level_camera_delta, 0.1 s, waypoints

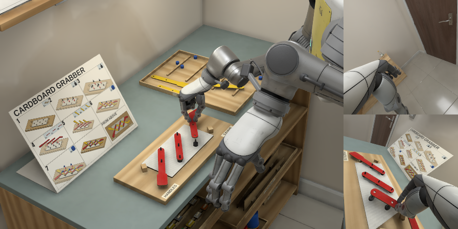R 31 1079 1497, 1 100 -6, -100 1 -2, 0, tips 17 41 134, 18 61 135, 7 48 68, -11 46 60. L 94 679 741, 0 100 1, 72 -1 70, 104, tips 9 10 133, 25 -112 135, 6 -113 135, -11 -113 131. Base. Camera 1159, -2 58 82, 100 4 0

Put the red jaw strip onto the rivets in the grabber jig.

R500501500500500500501t501511497i501490496m500500501r500500500 L500500501500500501500 B500500500
